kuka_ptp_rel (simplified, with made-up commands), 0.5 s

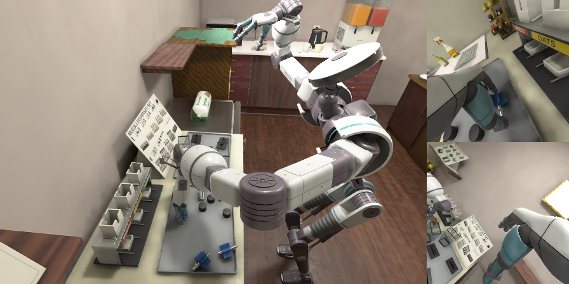R joints 131 74 -33 128 -84 92 -155, 463 -306 566, 48 -1 -88, 78 46 42, 119, tips 21 -14 152, 30 130 154, 6 130 155. L joints 131 43 -115 103 79 -105 154, 710 301 33, 0 0 -100, 11 -99 1, 47, tips 22 -12 153, 21 -104 155, 9 -54 85. Torso joints 425. Base. Camera 535 927 867, 6 -80 -59, -100 -8 1

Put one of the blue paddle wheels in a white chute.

R: PTP_REL {A1 0.34, A2 -0.30, A3 0.03, A4 -0.22, A5 -0.03, A6 0.32, A7 0.02}
L: PTP_REL {A1 4.77, A2 -0.14, A3 0.43, A4 1.00, A5 -1.25, A6 0.34, A7 -9.60}
L: GRIP(32.3)
L: SET_middle({middle_x 0.2, middle_y -0.2, middle_z -5.0})
SET_torso({t1 -1.9})
